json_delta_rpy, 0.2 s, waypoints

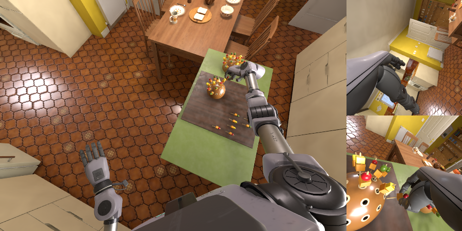R 574 -599 96, 5 0 -100, 100 7 5, 1, tips 14 36 123, 21 58 125, 5 45 63, -12 43 56, -28 40 51. L 331 315 261, 68 42 -61, -73 29 -62, 96, tips 15 12 123, 26 -105 124, 5 -106 125, -16 -106 122, -40 -102 103. Base. Camera 209 -18 840, 29 -11 -95, -35 -94 0

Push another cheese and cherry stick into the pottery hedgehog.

{"right": {"position": {"x": 0.7, "y": 1.1, "z": 0.0}, "rotation": {"roll": 0.6, "pitch": -1.3, "yaw": -1.5}, "grip": 0.00, "thumb": {"thumb_x": 6.2, "thumb_y": 23.4, "thumb_z": -10.0}, "index": {"index_x": -2.0, "index_y": -24.1, "index_z": -12.0}, "middle": {"middle_x": 0.0, "middle_y": -0.8, "middle_z": 0.5}, "ring": {"ring_x": 0.1, "ring_y": 0.0, "ring_z": -0.1}, "little": {"little_x": 0.4, "little_y": -0.7, "little_z": 0.5}}, "left": {"position": {"x": -0.1, "y": 0.0, "z": 0.0}, "middle": {"middle_x": 0.0, "middle_y": 0.1, "middle_z": 0.0}}}
